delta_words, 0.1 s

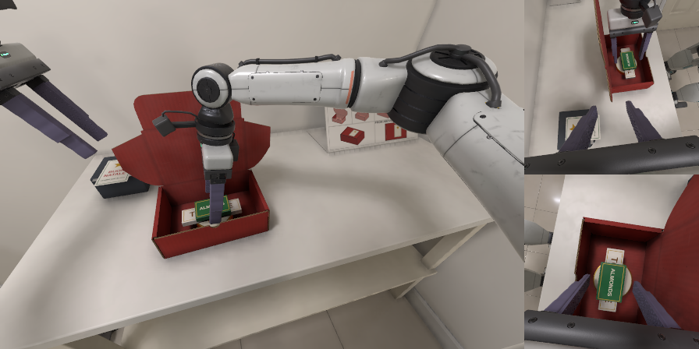R -116 342 320, -17 98 -5, -30 0 95, 90. L -333 192 340, 39 91 11, 30 -1 -95, 60. Base. Head -16 39. Camera 410, 0 63 78, 100 0 0

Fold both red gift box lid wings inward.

R right 15 up 28 away 4 tipaway 0 L right 0 B500500500
